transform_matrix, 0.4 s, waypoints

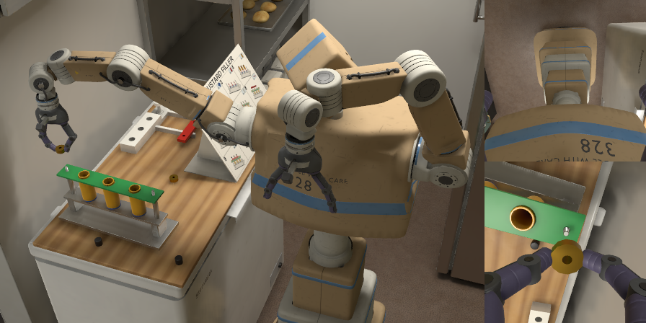R 104 -790 267, 0 0 -100, 18 -98 0, 20, tips 0 -17 145, 0 20 146. L 284 -10 434, 0 0 -100, 0 -100 0, 126, tips 0 75 146, 0 -74 147. Base. Camera 1290 297 1390, -72 -31 -63, -36 93 -5
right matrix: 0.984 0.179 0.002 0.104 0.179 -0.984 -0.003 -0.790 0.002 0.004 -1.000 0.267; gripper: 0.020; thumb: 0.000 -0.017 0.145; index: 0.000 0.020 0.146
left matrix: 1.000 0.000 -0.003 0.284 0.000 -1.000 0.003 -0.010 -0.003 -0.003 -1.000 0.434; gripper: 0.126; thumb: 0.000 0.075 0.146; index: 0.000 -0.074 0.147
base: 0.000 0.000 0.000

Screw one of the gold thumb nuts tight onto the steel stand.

right matrix: 0.984 0.179 0.002 0.102 0.179 -0.984 -0.004 -0.790 0.002 0.004 -1.000 0.255; gripper: 0.006; thumb: 0.000 0.015 0.127; index: 0.000 -0.026 0.116
left matrix: 1.000 0.000 -0.001 0.284 0.000 -1.000 0.003 -0.009 -0.001 -0.003 -1.000 0.434
